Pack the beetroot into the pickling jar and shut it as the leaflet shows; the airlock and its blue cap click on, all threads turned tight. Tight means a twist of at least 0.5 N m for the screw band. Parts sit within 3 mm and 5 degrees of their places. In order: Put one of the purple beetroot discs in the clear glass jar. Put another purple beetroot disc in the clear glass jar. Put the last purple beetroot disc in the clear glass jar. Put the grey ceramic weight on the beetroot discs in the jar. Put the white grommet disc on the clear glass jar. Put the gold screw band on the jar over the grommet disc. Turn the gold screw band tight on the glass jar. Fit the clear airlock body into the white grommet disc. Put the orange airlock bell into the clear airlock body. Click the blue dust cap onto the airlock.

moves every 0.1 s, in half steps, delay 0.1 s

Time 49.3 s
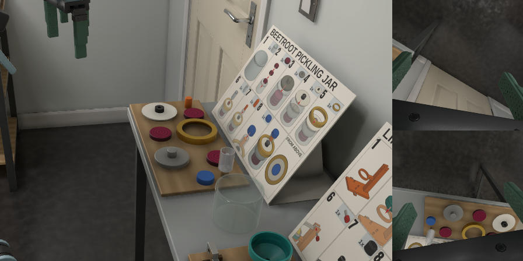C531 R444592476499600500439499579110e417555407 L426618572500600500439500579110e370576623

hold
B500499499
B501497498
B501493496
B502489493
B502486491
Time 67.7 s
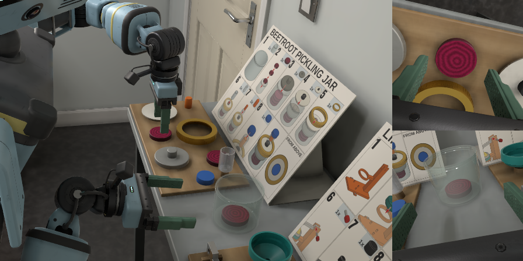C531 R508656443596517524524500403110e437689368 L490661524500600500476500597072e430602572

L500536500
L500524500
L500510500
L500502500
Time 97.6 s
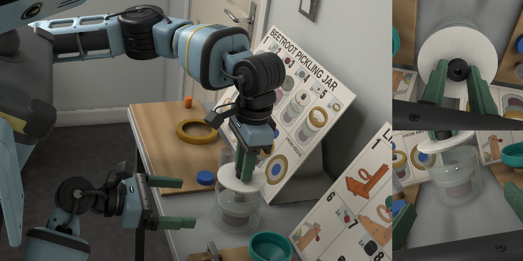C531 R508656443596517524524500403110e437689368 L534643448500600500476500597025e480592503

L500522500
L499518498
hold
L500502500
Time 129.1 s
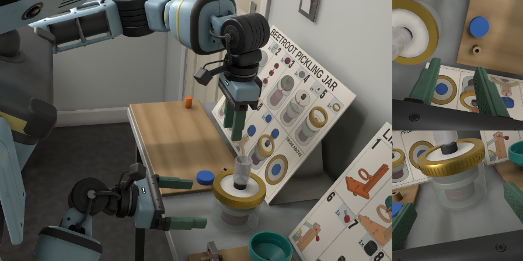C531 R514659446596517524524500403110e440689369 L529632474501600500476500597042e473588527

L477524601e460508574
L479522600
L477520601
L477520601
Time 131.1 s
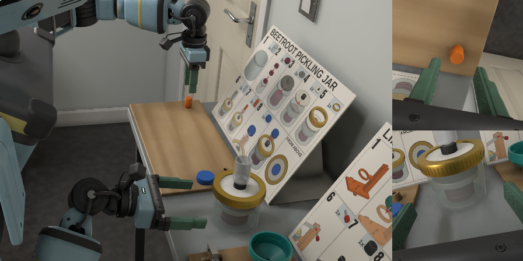C531 R514659446596517524524500403110e440689369 L508654566500600500476500597042e431602572

L501534497
L502540499
L500534500
L500522500
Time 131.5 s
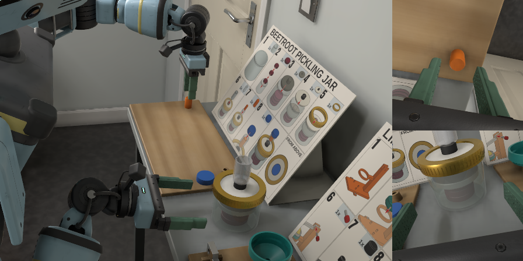C531 R514659446596517524524500403110e440689369 L508660565500600500476500597042e431604572

L500510500
hold
hold
L500500500500500500475
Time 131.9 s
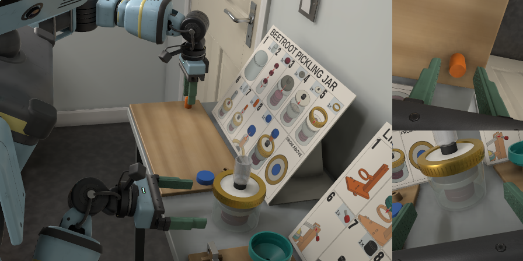C531 R514659446596517524524500403110e440689369 L508663565500600500476500597042e431605572

hold
hold
hold
hold
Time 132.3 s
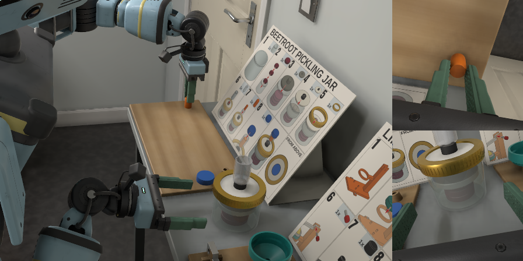C531 R514659446596517524524500403110e440689369 L508663565500600500476500597020e431605572

hold
L499482498500500500496
L501462494e502480499
L507444474e513472494
L512436449
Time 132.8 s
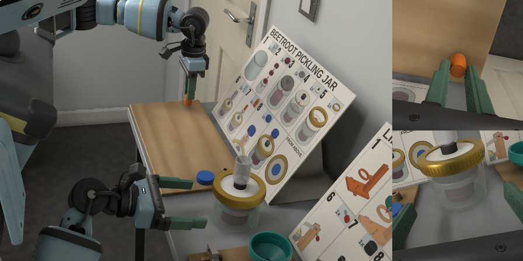C531 R514659446596517524524500403110e440689369 L508659565500600500476500597020e431603572

L515444428
L520458413
L523466407
L523468404
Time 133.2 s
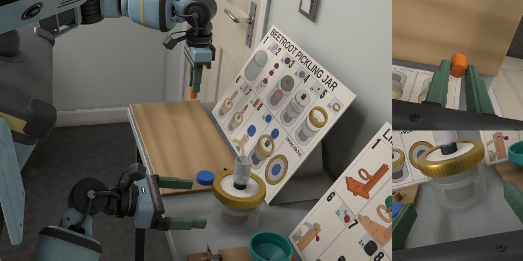C531 R514659446596517524524500403110e440688369 L511647550500600500476500597020e437599569

Re501500502 L521470403e548478467
L522470405e550478463
L522470405e549476458
L521470403
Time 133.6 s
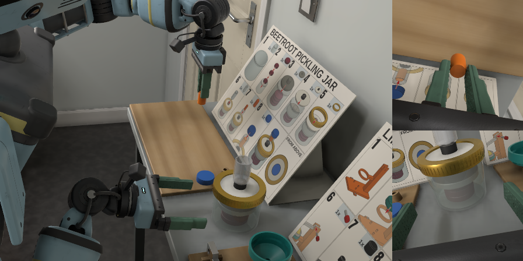C531 R514659446596517524524500403110e440689369 L516640529500600500476500597020e447594562

L522470405
L523470404
L523470404
L521470403
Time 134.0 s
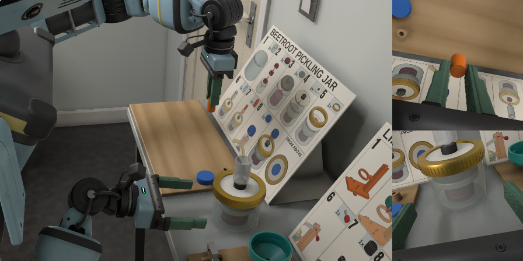C531 R514659446596517524524500403110e440689369 L521634508500600500476500597020e458590551

L522470405
L522470405
L521474403e538478423
L522478402e535476415
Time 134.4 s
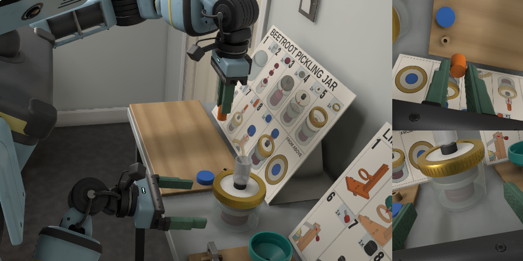C531 R514659446596517524524500403110e440689369 L526627487500600500476500597020e468586536

L524482401
L522488402
L522490405
L519494416
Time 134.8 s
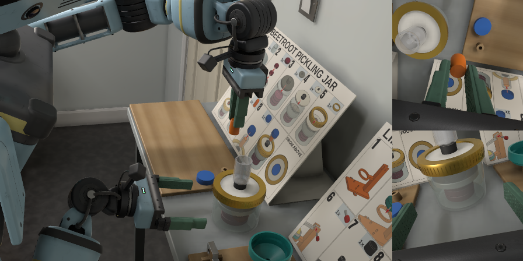C531 R514659446596517524524500403110e440689369 L530623465499600500476500597020e475582516

L515498435
L510500457
L506500480
L501500494
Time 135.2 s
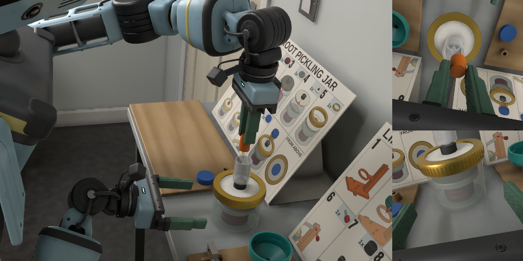C531 R514659446596517524524500403110e440689369 L534622450500600500476500597020e477582501

hold
hold
L500518500
L500534500
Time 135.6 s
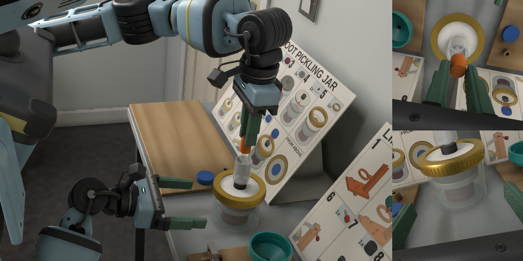C531 R514659446596517524524500403110e440688369 L534622449500600500476500597020e477582500

L500540500
L500536500
L500530500
L498522501
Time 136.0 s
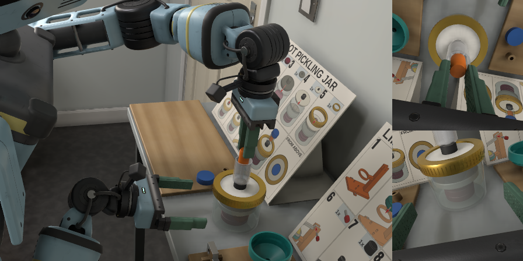C531 R514659446596517524524500403110e440688369 L534630449500600500476500597020e478586502

L500510500
hold
hold
hold
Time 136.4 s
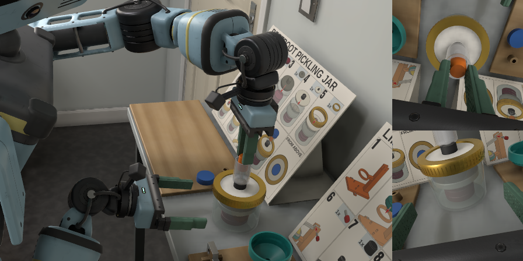C531 R514659446596517524524500403110e440688369 L534633449500600500476500597020e479588503

L500500500500500500510
L500500500500500500507
hold
hold
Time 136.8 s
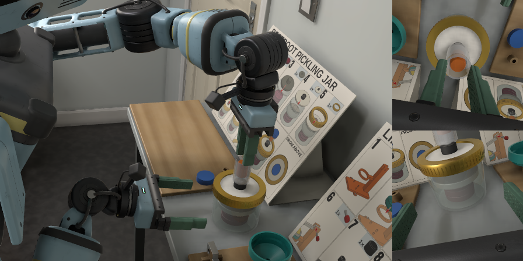C531 R514659446596517524524500403110e440688369 L534633449500600500476500597027e479588502

L498492501
L498476501
L495460508500496500533
L490452518500492500500
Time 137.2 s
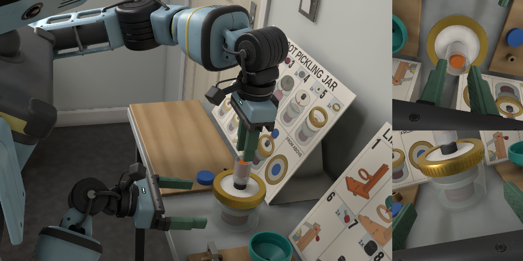C531 R514659446596517524524500403110e440689369 L534629449500600500476500597027e478587502

L489456526500484500500
L485472529500474500500
L484486530501468502500
L482492535500466500500
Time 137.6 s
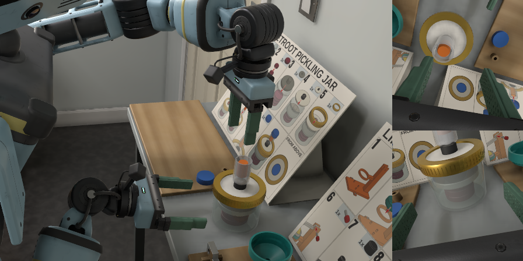C531 R514659446596517524524500403110e440688369 L531622455500600500461500592060e477582507

L481496536500466500500
L480500539498464501500e486488545
L479504537498464501500e484492546
L481510536500466500500
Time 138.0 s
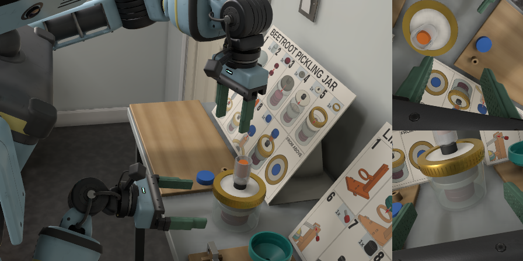C531 R514659446596517524524500403110e440688369 L527621463500600500438500578060e474580517

L483516533501468502500
L485522531501468502500
L483540533500474500500
L481566534
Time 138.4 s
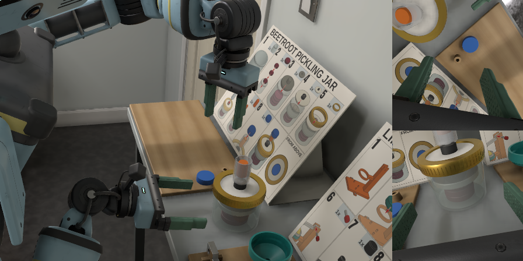C531 R514659446596517524524500403110e440689369 L523625471500600500421500561060e471581526

L484588530
L488596522
L492594517
L494588513e500538514
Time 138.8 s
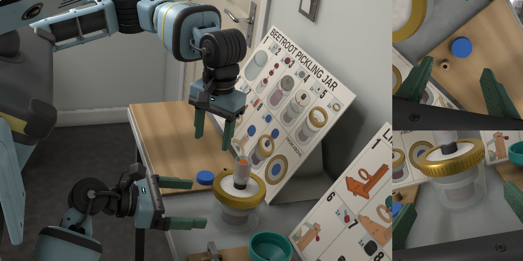C531 R514659446596517524524500403110e440689369 L520644476500600500419500559060e469590535

L495574510e499528510
L495552508
L498528504
L498510501
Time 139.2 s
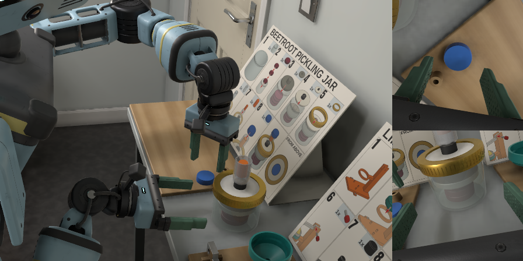C531 R514659446596517524524500403110e440689369 L519658479500600500419500559060e469597538

L500502500
hold
hold
L500516500
L501534502
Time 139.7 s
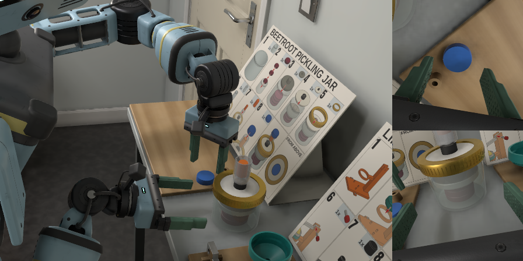C531 R514659446596517524524500403110e440689369 L519659479500600500419500559060e469597538

L501540502
L500536500
L500524500
L500510500
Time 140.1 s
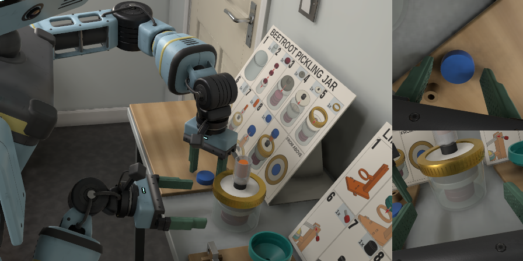C531 R514659446596517524524500403110e440689369 L519667479500600500419500559060e470601538

L500502500
L500500500500500500474
L500500500
hold
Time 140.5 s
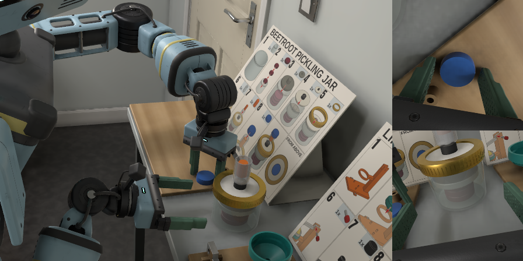C531 R514659446596517524524500403110e440689369 L519668479500600500419500559047e470602538

hold
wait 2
L500480500500500500490
L500458500
L500430500
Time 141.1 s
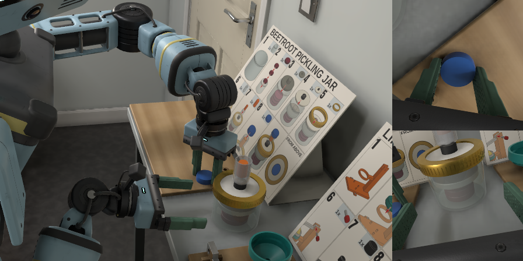C531 R514659446596517524524500403110e440689369 L519667479500600500419500559040e470601538

L500410500
L502396496
L503398491501502502500e497446485
L507414486501512502500e500450478
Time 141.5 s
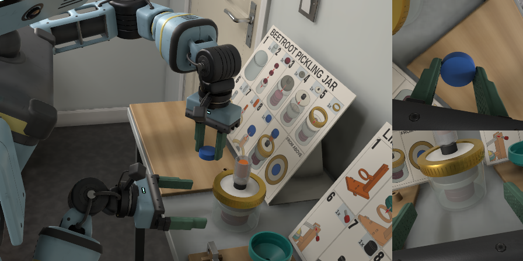C531 R514659446596517524524500403110e440689369 L519648479500600500419501559040e468593538

L510434482500522500500e505466475
L510452479500530500500
L512464478500536500500
L514472477500538500500
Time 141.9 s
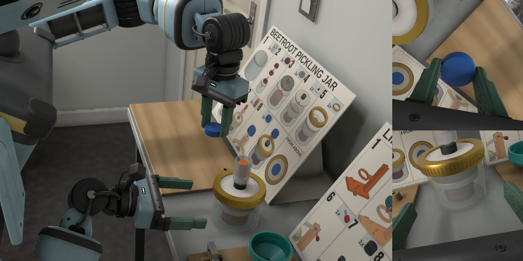C531 R514659446596517524524500403110e440688369 L521632475500600500429500570040e469585532

L514478474500538500500
L515480471500538500500
L517484467500538500500
L518488465500538500500
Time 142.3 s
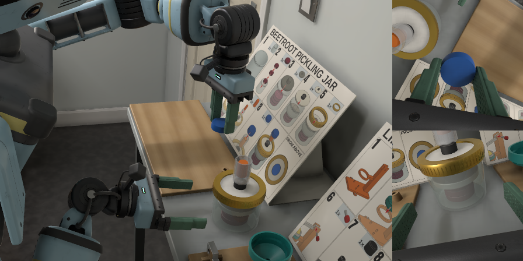C531 R514659446596517524524500403110e440689369 L524627469500600500452500588040e472583525

L520492458500534500500
L530494443501522497500
L537496428
L533500438500502500500
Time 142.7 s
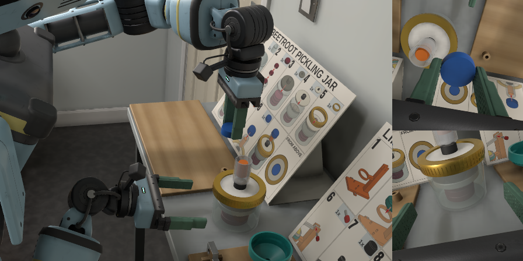C531 R514659446596517524524500403110e440689369 L529625459500600500475500597040e476583514

L522504457500500500500
L511504481
hold
hold
